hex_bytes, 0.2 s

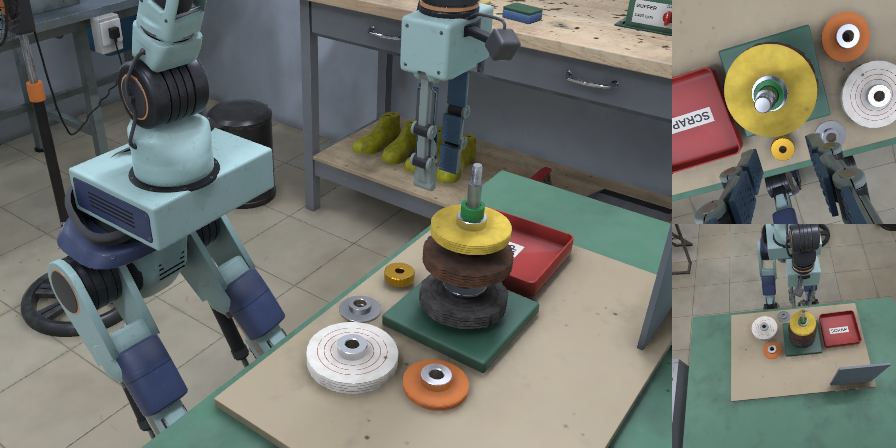R 121 403 791, 1 100 0, -63 1 -78, 43. Base. Camera 630, 0 53 85, 100 0 0

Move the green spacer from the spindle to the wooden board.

8407F981A800800800B07800800800
